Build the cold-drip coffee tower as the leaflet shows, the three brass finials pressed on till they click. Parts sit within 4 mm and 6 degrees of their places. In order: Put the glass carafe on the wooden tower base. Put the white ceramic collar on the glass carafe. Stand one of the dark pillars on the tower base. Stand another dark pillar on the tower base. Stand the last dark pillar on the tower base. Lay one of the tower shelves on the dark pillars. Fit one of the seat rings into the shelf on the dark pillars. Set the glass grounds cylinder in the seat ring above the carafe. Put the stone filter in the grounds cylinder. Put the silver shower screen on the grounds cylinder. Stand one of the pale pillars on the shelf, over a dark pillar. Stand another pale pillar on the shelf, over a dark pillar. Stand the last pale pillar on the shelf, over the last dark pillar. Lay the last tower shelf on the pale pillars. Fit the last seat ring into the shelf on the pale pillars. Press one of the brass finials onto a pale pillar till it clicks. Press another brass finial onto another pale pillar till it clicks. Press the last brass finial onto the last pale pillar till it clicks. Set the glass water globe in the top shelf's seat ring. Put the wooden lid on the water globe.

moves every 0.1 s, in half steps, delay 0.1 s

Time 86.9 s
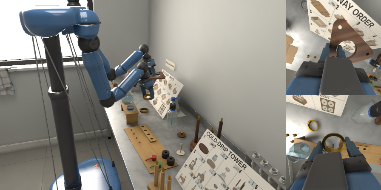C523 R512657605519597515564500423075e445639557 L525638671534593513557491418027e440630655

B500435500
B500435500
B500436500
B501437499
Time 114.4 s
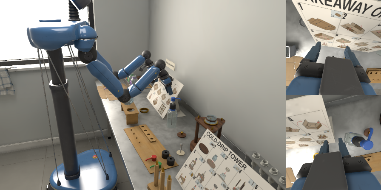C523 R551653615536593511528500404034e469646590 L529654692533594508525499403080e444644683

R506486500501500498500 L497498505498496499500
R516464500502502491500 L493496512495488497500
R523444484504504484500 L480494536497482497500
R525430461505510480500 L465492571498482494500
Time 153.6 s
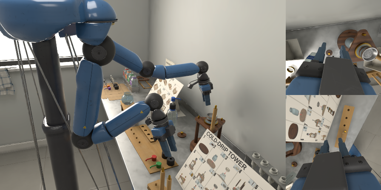C523 R526649438531592477433504426034e435627441 L599644555525597500498501400048e505588551

R475530492497500505500
R491512498
hold
hold
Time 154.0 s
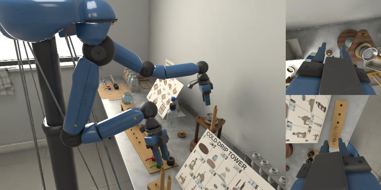C523 R520656435528593474432500427034e427624440 L599644555525597501498501400048e505588551

hold
hold
R500518500
R499536498
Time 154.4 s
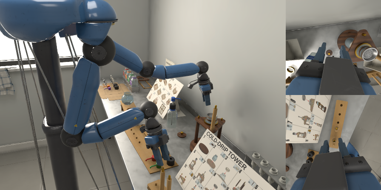C523 R520657435528593474432500427034e427624440 L599644555525597501498501400048e505588551

R499542498
R500542500
R500542500
R500540500500498500500
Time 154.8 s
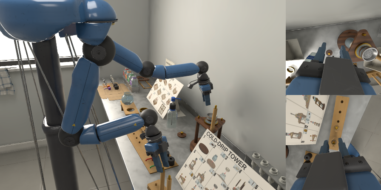C523 R520666435528593474432500427034e425624440 L599644555525597501498501400048e505588551

R500532500
R500524500
R500512500
hold
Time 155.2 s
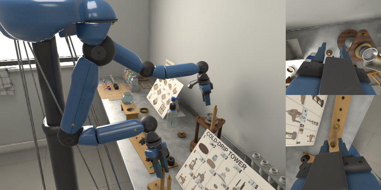C523 R520673435528593474432500427034e425623440 L599644555525597501498501400048e505588551

hold
R500500500500500500466
hold
hold
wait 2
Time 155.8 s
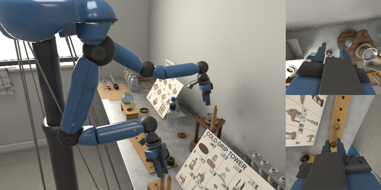C523 R520673435528593474432500427020e425623440 L599644555525597501498501400048e505588551

hold
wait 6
R498476501 L498498525499496498500
R501452504 L496498555499490498500
R514438523504494501500 L492500581500486500500
